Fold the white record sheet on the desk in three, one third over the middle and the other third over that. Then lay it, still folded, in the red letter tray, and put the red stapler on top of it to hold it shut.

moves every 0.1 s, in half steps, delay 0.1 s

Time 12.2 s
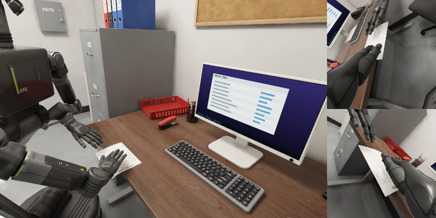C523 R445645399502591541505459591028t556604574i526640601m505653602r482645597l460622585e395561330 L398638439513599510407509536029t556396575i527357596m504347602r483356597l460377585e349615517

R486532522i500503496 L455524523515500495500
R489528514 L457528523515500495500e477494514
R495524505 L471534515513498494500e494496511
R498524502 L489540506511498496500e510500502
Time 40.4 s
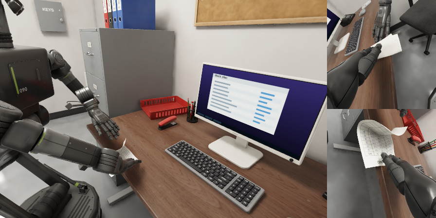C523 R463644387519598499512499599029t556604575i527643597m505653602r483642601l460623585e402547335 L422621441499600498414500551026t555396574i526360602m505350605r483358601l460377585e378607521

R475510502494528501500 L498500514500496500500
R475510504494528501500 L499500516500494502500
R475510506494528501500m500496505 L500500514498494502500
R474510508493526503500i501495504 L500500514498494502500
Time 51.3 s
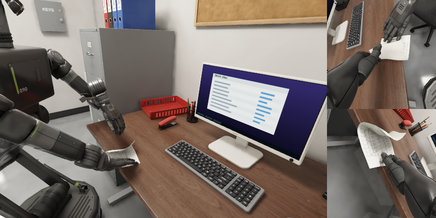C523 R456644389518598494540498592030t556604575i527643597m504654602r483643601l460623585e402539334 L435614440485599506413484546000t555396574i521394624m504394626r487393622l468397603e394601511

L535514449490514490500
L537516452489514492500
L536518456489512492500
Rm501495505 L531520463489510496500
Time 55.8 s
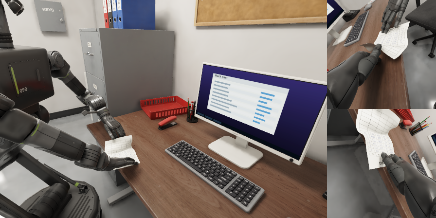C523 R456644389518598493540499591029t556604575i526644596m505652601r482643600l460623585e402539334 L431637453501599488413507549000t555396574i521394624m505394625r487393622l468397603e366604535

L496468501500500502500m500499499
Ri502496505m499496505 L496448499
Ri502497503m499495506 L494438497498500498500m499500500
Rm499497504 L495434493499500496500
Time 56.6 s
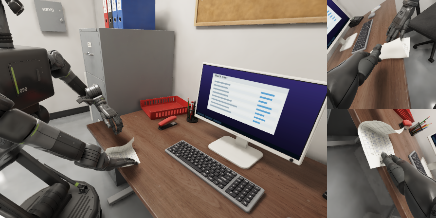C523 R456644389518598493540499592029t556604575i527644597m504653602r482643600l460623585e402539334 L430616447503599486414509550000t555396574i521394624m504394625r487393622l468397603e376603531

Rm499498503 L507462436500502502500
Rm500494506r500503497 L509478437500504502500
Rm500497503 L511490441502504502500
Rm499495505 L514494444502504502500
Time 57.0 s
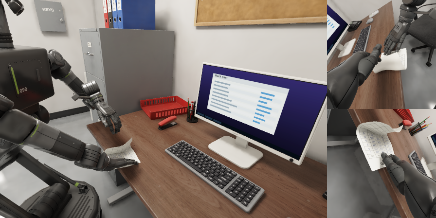C523 R456644389518598494540498592029t556604575i527643597m504654602r482645598l460623585e402539334 L431611435501599487415508552000t555396574i521394624m504394625r487393622l468397603e385605517

Rm499497503r500501498 L518494444502504502500
Rm500498502r500500499 L520494445502504502500
Rm500497503r500499500 L518496454502502502500
L511496473
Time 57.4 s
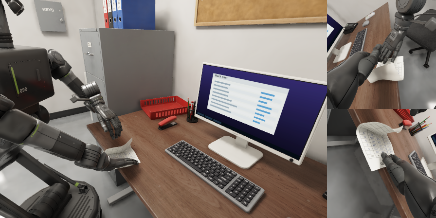C523 R456644389518598494540498592030t556604575i527644596m504654601r482645597l460623585e402539334 L435610424499599489416505554000t555396574i521394624m504394625r487393622l468397603e391605506

Ri502496505
hold
hold
Rm500496505
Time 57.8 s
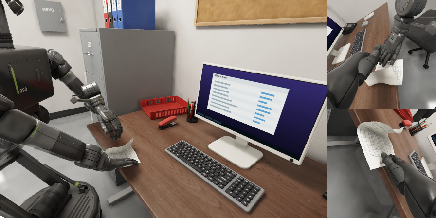C523 R456644389518598494540498592030t556604575i527644596m504654601r482644597l460623585e402539334 L435610423499599488416505554000t555396574i521394624m504394625r487393622l468397603e392605505

Ri502495505
hold
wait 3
Ri501495505m500497503 L500500502500504500500
L508508501500516500500
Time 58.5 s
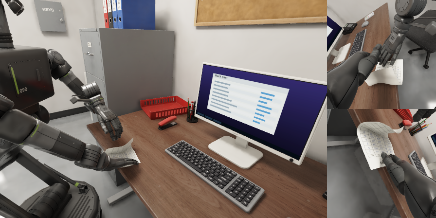C523 R456644389518598494540498592030t556604575i527644597m504654602r482644597l460623585e402539334 L435610423499599488416505554000t555396574i521394624m504394625r487393622l468397603e392605505

L514518500502528502500
Rm500496504 L518526499502532502500
L516530501502528502500
L512538502502524502500
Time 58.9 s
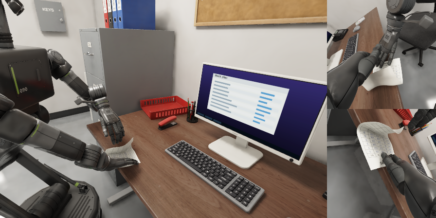C523 R456644389518598494540498592029t556604575i527643597m504653602r482644597l460623585e402539334 L438615423495599490428504569000t555396574i521394624m504394625r487393622l468397603e394602509

L508546503504520503500
L506552503504514503500
L503550505504510503500
L497540508
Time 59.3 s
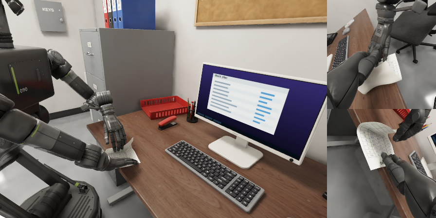C523 R456644389518598494540498592029t556604575i527643597m504653602r482644597l460623585e402539334 L440625424492599493436500577000t555396574i521394624m504394625r487393622l468397603e393602511

L491528515
Rm500496505 L486516524500496500500
Ri501496506 L482506531500492500500
L476500534500488500500
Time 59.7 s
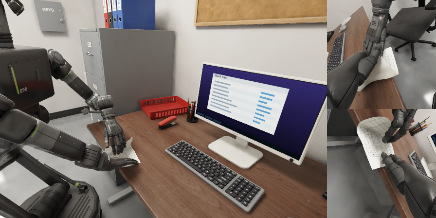C523 R456644389518598494540498592030t556604575i527644597m504654602r482644597l460623585e402539334 L437629428492599494435500576000t555396574i521394624m504394625r487393622l468397603e389604515

L473500538498486500500
Ri501496504 L471504539498482500500
Ri501495505 L471508537498478498500
Rm501496504 L470510533496476497500
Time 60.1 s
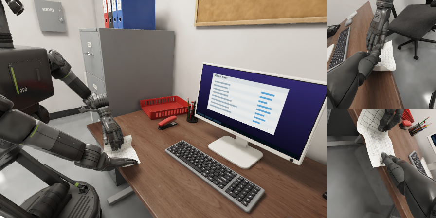C523 R456644389518598494540498592030t556604575i527644597m504653602r482644597l460623585e402539334 L432630435494599492427501568000t555396574i521394624m504394625r487393622l468397603e381606521

L472514532497478495500
L475518528497480495500
Ri501496504 L479522525498484498500
L484522520498486498500
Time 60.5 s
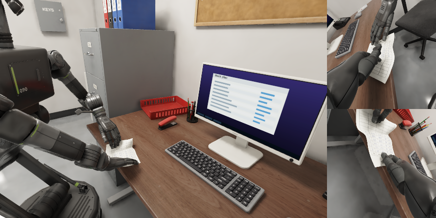C523 R456644389518598494540498592029t556604575i527643597m504653602r482644597l460623585e402539334 L427633441498599489418505557000t555396574i521394624m504394625r487393622l468397603e371608526

L487524518500490498500
L490522512500492500500
L492518511500494500500
L495510507
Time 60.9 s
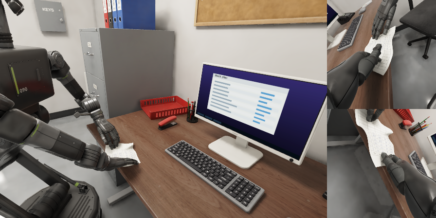C523 R456644389518598494540498591029t556604575i527644597m504653602r482644597l460623585e402539334 L425637443499599488414506552000t555396574i521394624m505393625r487393622l468397603e365608528

L497506506
Lm498503502
Lm498505502
Rm502497504 Lm497507503
Lm496508502
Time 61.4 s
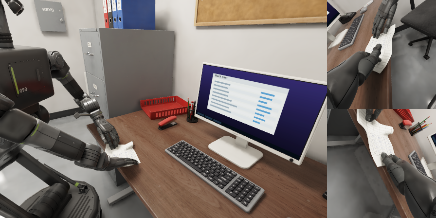C523 R456644389518598493540499591030t556604575i527644597m504653602r482644597l460623585e402539334 L425638444500599487414507551000t555396574i521394624m505392625r487393622l468397603e364608529

Lm496509502
Rm501497503 Lm497509501
Ri501495505m501498503 Lm498508500
Rm501497503 Lm500507499
L498506502m502505499
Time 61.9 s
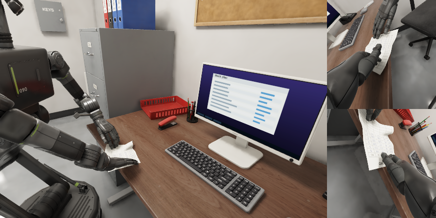C523 R456644389518598493540499591030t556604575i527644596m504654602r482644597l460623585e402539334 L425637444501599487414507551000t555396574i521394624m502396625r487393622l468397603e364608529

Rm501496504 Lm504502499
Lm505499501
Ri500496505 Lm506496502
Lm504498502
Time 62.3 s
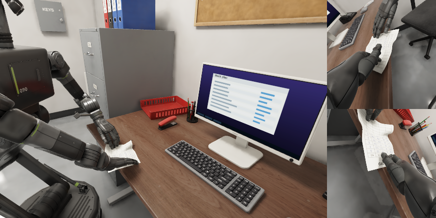C523 R456644389518598493540499591029t556604575i527643597m504653602r482644597l460623585e402539334 L425638444501599488414507551000t555396574i521394624m507395625r487393622l468397603e364608529

Lm501497502
Lm496497501
Ri501496505 Lm492498500
R498508498m502497504 Lm490499499
R496496499497500506500 Lm491503498
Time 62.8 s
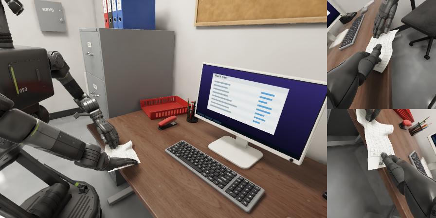C523 R456644389518598494540498591030t556604575i527644597m504654602r482644597l460623585e402539334 L424638444501599488414507551000t555396574i521394624m503391626r487393622l468397603e364608529

R496484501501500508500 Lm495504498
R487484506509498508500i501496503 Lm501506499
R478492512517496505500i500499500m500500499 Lm506509501
R464506520526496503500i499503496m499502497 Lm510511503
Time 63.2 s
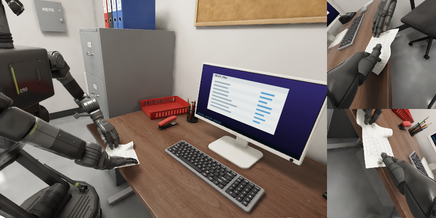C523 R454642390514599498539496592026t556604575i528639602m506651606r482644597l460623585e400540331 L425638444500599488414507551000t555396574i521394624m499392623r487393622l468397603e364608529

R454512528531494499500i499505495 Lm509510504
R449516534531492497500m499502498 Lm508508504
R451514536529492497500 Lm504506504
R453512538529492499500 Lm499500503
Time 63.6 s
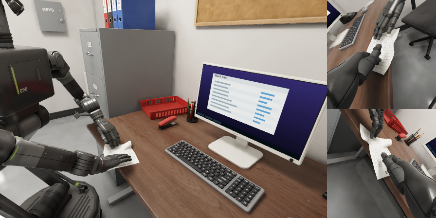C523 R445644396514597518535478591029t556604575i527644597m505653602r482644597l460623585e389555322 L425637444501599488414507551000t555396574i522394624m509399627r487393622l468397603e364608529

R454510541526492501500 Lm493495500
R461508538522492500500 Lm490491497
R470508531516494501500 Lm490490495
R484516520512496500500 Lm490494494
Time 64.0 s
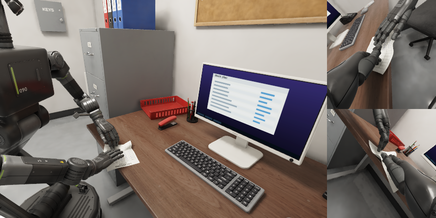C523 R437646404513593535530463588030t556604575i527644597m504653602r482644597l460623585e382566321 L424637444501599488414507551000t555396574i521394624m502392626r487393622l468397603e364608529

R494526509 Lm495496495
R500530498504500499500 Lm501502499
R503528492 Lm505505503
R502526490 Lm506506504
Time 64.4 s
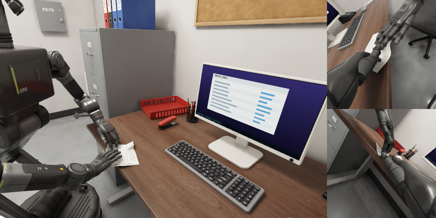C523 R436651406513591539529459586030t556604575i527644597m504653602r482644597l460623585e380573322 L425638444500599488414506551000t555396574i521394624m499388621r487393622l468397603e364608528

R501524492 Lm504504503
R501518496 Lm505506504
R500514498m500499501 Lm506509504
R500512498i500497503 Lm506511504
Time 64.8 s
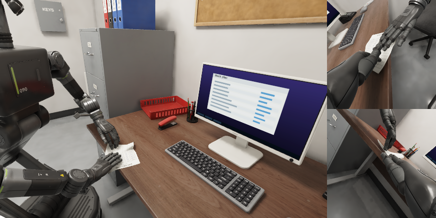C523 R436654405514591540529458586032t556604575i527646594m505655600r483646596l460623585e379576323 L425638444501599488414507551000t555396574i521394624m504391625r487393622l468397603e364608528

Rm500497503r500499502 Lm504512503
Ri500496505m499496504r500498503 Lm500512501
Ri500495505m499496505 Lm497508500
Ri499495506m499496505r500497504 Lm493504498
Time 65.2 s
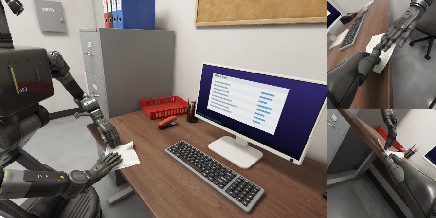C523 R436655405514590541528457586031t556604575i527645594m505655599r483646595l460623585e378576324 L425637444501599488414508551000t555396574i521394624m508396627r487393622l468397603e364608528

Rm499495506 Lm491501497
Ri499495506 Lm491499497
Rm499495506r500497504 Lm493496498
Ri499495506m499494506 Lm498494501
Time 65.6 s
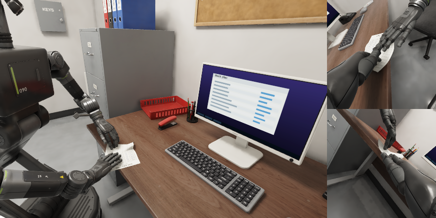C523 R436654405514590541528457586031t556604575i527645595m505655600r482646596l460623585e378576324 L424638444500599488414507551000t555396574i521394624m500395623r487393622l468397603e364608528

Rm499494507r500496504 Lm504498503
Ri499494506r499498502 Lm509502504
Rr500497503 Lm510503503
Rm499494506 Lm510503503
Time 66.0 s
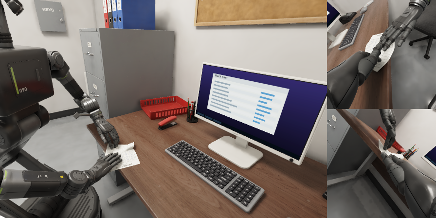C523 R436654405514590541528456585030t556604575i526644596m504654601r482645597l460623585e378576324 L425637444501599488414507551000t555396574i521394624m504393626r487393622l468397603e364608529

Rr500497503 Lm507503501
Lm501504500
Lm495502498
Lm490501498
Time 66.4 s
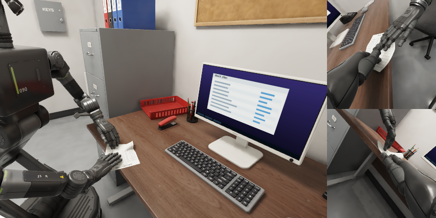C523 R436654405514590542528456585029t556604575i526643597m504654601r482645598l460623585e378576324 L425637444501599488414507551000t555396574i522394624m510393626r487393622l468397603e364608528

Ri500495505m500494506 Lm490502498
Lm490504498
Rm500494507 Lm493505500
Ri500496506 Lm499505502
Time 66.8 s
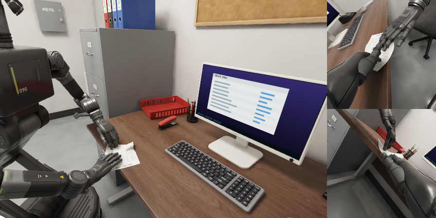C523 R436654405514590541528456585029t556604575i527643597m504654601r482645598l460623585e378576324 L424638444500599488414507551000t555396574i521394624m500393623r487393622l468397603e364608528

Lm504506505
Lm508507505
Ri500495505 Lm510508505
Lm510506503
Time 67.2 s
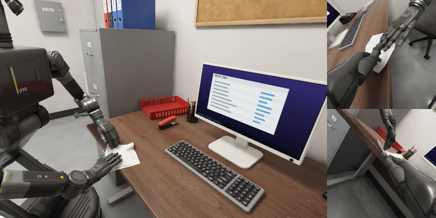C523 R436654405514590542528456585030t556604575i527643597m504654602r482644598l460623585e378576323 L425637444501599488414507551000t555396574i521394624m503395627r487393622l468397603e364608529

Ri500496504r500498502 L496500501m508504501
Ri500497503 L493492505500502502500m503501498
L493484515498500498500m497494496e496488522
Ri500497502r500499501 L494478523497498491500m494496497
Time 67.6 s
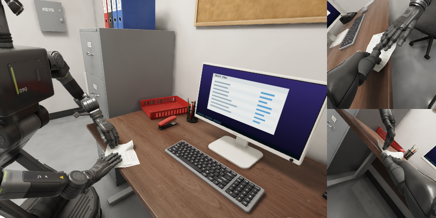C523 R436654405514590542528456585029t556604575i527643598m504653602r482644598l460623585e378576323 L424636445501599488414507551000t555396574i522394624m510397627r487393622l468397603e363607530

Ri500497502 L494482533498494487500m495498499
Ri500497502 L495488538499494486500
Ri499497501r500500501 L499496540499494486500
L503502541496496487500
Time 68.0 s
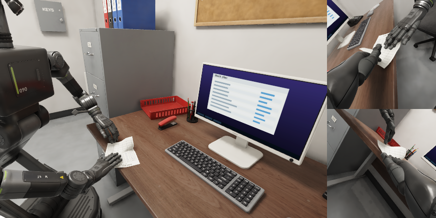C523 R436654405514590542528456585029t556604575i527643598m505653602r482644598l460623585e378576324 L423633451510599486414516548000t555396574i521394624m505394625r487393622l468397603e357604537

Ri500498500m499494506 L505508540496496489500
Ri500498501 L506508534496498489500
Rr500499501 L506512523497498491500
Ri500498503 L507518516499500494500
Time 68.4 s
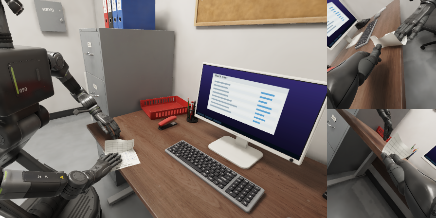C523 R436654405514590541528456585030t556604575i526643595m505654601r482646597l460623585e378576324 L424634458518597484414524545000t555396574i521394624m505394625r487393622l468397603e351600543

Rr500498501
Ri500497504
Ri500496504m499492508
Ri500497504 L500502500
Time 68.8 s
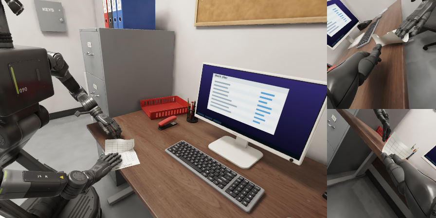C523 R436654405514590541528456585030t556604575i526644596m504654601r482645597l460623585e378576324 L425636460520597484415526545000t555396574i521394624m505394625r487393622l468397603e350600544

Ri500496505m499492508
Rr500499502
Ri501497504m499492509
L502498498
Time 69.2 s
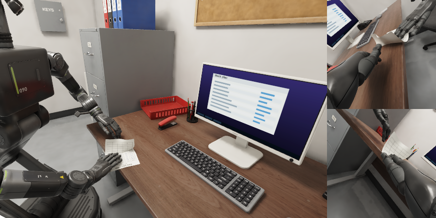C523 R436654405514590542528456585030t556604575i526643596m504654601r482645597l460623585e378576324 L425637460520597484415526545000t555396574i521394624m505394625r487393622l468397603e350600544

L505498497
hold
hold
Ri501496504
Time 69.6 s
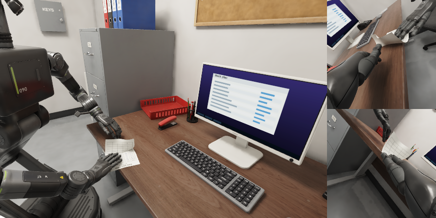C523 R436654405514590542528456585030t556604575i527643597m504654601r482645597l460623585e378576324 L425637459520597484415526545000t555396574i521394624m505394625r487393622l468397603e350600544

Rm499491509
Rr501498502
L504498491
L508496469498502500500
L510492453498504500500
Rr500499501 L513488448500504500500
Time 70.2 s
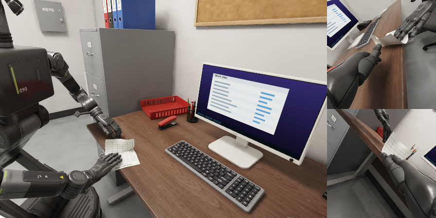C523 R436654405514590542528456585029t556604575i527643597m504653602r483644598l460623585e378576324 L426636456520596483415526546000t555396574i521394624m505394625r487393622l468397603e352603539

L513486451502506500500
L514484454500506500500
Ri500497504 L516484458500506502500
L515484460502508502500
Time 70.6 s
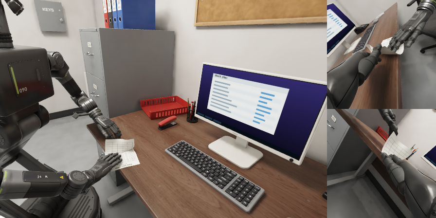C523 R436654405514590542528456585029t556604575i527643597m504653602r483645598l460623585e378576324 L429633446520596483417526549000t555396574i521394624m505394625r487393622l468397603e359607532

L517484462501510504500
L519486463501510504500
L522490465501510506500
L526492468503510509500
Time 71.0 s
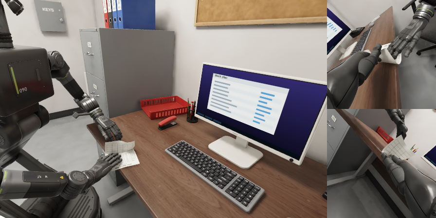C523 R436654405514590542528456585030t556604575i527643597m504654602r482645598l460623585e378576324 L432631438516597483419523555000t555396574i521394624m505394625r487393622l468397603e368608526

L531492475503510509500
Rr500500501 L536496482505510509500
L534500492505508507500
hold
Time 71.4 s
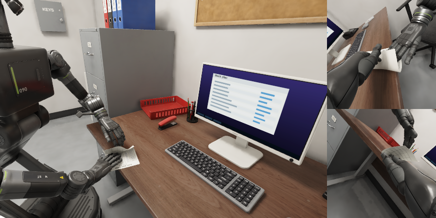C523 R436654405514590542528456585030t556604575i527644597m504654602r482645598l460623585e378576324 L438630434509598485422517561000t555396574i521394624m505394625r487393622l468397603e378607522

Ri500497503r500501499 L506500499500502500500
Rr500501498 L500500500
hold
hold
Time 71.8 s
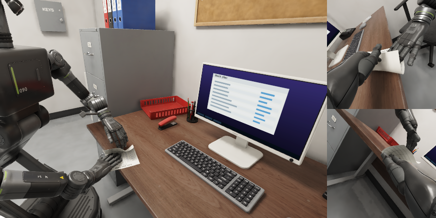C523 R436654405514590542528456585030t556604575i527644596m504654601r482645597l460623585e378576324 L439630433508599485423516562000t555396574i521394624m505394625r487393622l468397603e378606522

hold
Rm499491510 L500500502
L499500504
Rr500501497
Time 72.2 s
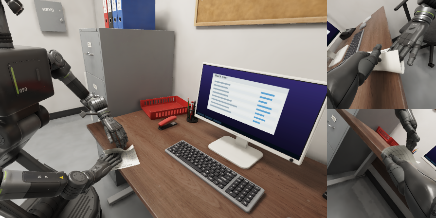C523 R436654405515590542528456585030t556604575i527644597m504654602r483645598l460623585e378576323 L439630434508599485423516562000t555396574i521394624m505394625r487393622l468397603e378606522

Rm499490509r499501497
Ri500497504r499501496
Rr499502495
Rr500501497
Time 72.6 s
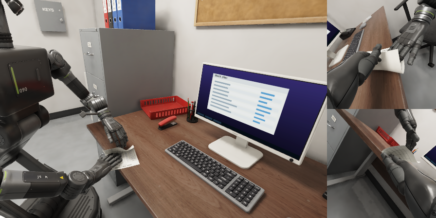C523 R436654405514590542528456585030t556604575i527644597m504654601r482646595l460623585e378576324 L439630434508599485423516562000t555396574i521394624m505394625r487393622l468397603e378606522

Ri500496504r500499502
Rm500490510r501499503
L513500504500500502500
Rr500499501 L527500511501502504500
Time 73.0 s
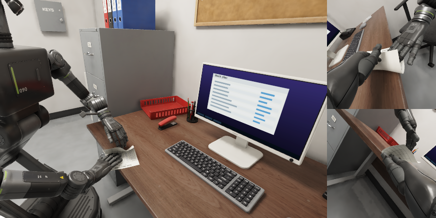C523 R436654405514590542528456585030t556604575i527644597m504653601r482646597l460623585e378576324 L439630434508599485423516562000t555396574i521394624m505394625r487393622l468397603e379606522

Rm500490510 L532502516501502506500
L528504515501504506500e524482512
L523510516501504504500
L520516516504504503500
